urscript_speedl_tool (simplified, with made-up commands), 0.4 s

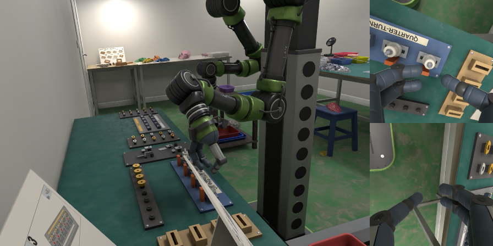R 52 404 1296, -42 88 -22, -78 -48 -40, 26, tips 0 -22 145, 12 21 147, -12 21 147. L 44 361 669, 9 100 -3, 53 -8 -84, 26, tips 0 22 130, 12 -21 130, -12 -21 130. Base. Camera 450, -2 31 95, 100 6 0

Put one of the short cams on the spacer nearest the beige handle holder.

right: speedl(in_tool([-0.001, 0.007, -0.015, 0.00, 0.00, 0.00]), a=5)
right: rq_move(203)
right: set_thumb([0.000, 0.000, 0.000])
right: set_index([0.000, 0.000, 0.000])
right: set_middle([0.000, 0.000, 0.000])
left: speedl(in_tool([0.002, 0.001, -0.017, 0.00, 0.00, 0.00]), a=5)
left: rq_move(202)
left: set_thumb([0.000, 0.000, 0.000])
left: set_index([0.000, 0.000, 0.000])
left: set_middle([0.000, 0.000, 0.000])
set_base([0.000, 0.000, 0.000])
